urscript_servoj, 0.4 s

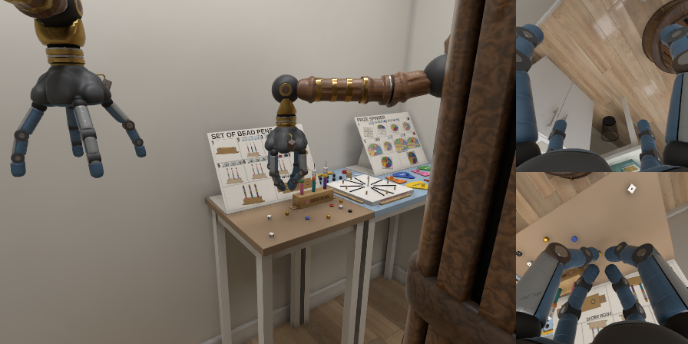R joints 26 27 -86 90 27 -92 36, 502 59 931, 0 -1 -100, 91 41 -1, 20, tips 0 -20 179, 20 0 179, 0 20 179, -20 0 179. L joints 107 61 -106 114 57 -89 117, 420 572 1090, 0 0 -100, 26 -97 0, 195, tips 0 110 179, 110 0 179, 0 -110 179, -110 0 179. Torso joints 658. Base. Camera -261 470 1225, 89 -37 -28, -39 -92 -2
servoj([0.4547, 0.4665, -1.5039, 1.5763, 0.4631, -1.6105, 0.6351]) # right
rq_move(229) # right
set_thumb([0.000, -0.020, 0.179]) # right
set_index([0.020, 0.000, 0.179]) # right
set_middle([0.000, 0.020, 0.179]) # right
set_ring([-0.020, 0.000, 0.179]) # right
servoj([1.8650, 1.0637, -1.8562, 1.9945, 0.9928, -1.5464, 2.0472]) # left
rq_move(0) # left
set_thumb([0.000, 0.110, 0.179]) # left
set_index([0.110, 0.000, 0.179]) # left
set_middle([0.000, -0.110, 0.179]) # left
set_ring([-0.110, 0.000, 0.179]) # left
set_torso([0.658])
set_base([0.000, 0.000, 0.0000])

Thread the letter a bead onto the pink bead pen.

servoj([0.2648, 0.4508, -1.5012, 1.4650, 0.4532, -1.5006, 0.6261]) # right
set_base([0.000, 0.000, -0.0003])
